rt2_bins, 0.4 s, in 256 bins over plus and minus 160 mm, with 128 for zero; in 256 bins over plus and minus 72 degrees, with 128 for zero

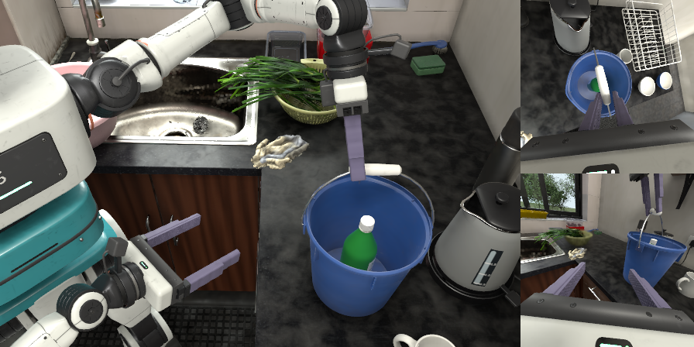R 280 262 176, 0 97 -26, 100 0 0, 104. L 423 480 317, 40 -14 -91, 59 -72 37, 26. Camera 706 -15 889, -50 47 -73, 69 73 0

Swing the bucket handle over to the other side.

0 128 128 128 128 128 128 48 138 120 128 139 140 134 204
